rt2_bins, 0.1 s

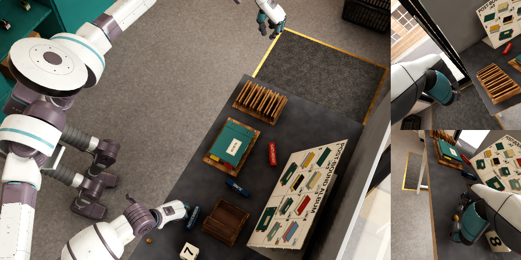R 626 -265 864, -1 0 -100, 77 64 -1, 15, tips 24 33 133, 26 83 135, 9 54 93. L 819 476 1123, -1 -1 -100, -97 26 0, 2, tips 21 -41 153, 24 -74 155, 9 -54 92. Base. Camera 845 -683 2372, -14 47 -87, 97 25 -1

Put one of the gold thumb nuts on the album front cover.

0 128 128 126 128 128 128 222 128 128 128 128 128 128 128 128 128 128 128 128 128 128 128 250 128 128 128 128 128 128 128 128 128 128 128 128
